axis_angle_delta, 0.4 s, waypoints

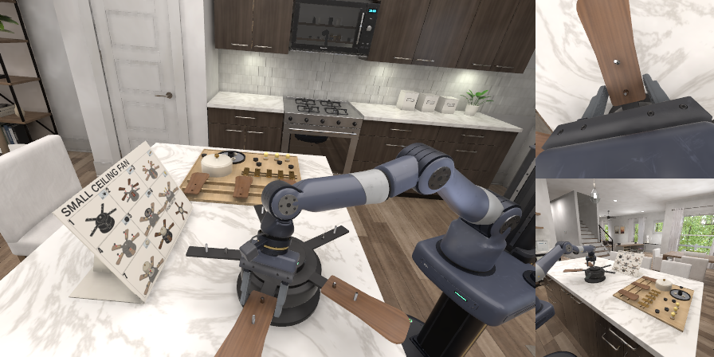R 771 13 122, 24 29 -93, 76 -65 0, 64. Base. Camera 926 344 614, -35 -81 -47, -93 37 7

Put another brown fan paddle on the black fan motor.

position: 0.0 -0.1 1.0; rotation: 0.02 0.02 -1.00 0.5; gripper: 7.6
base: 0.0 0.0 0.0
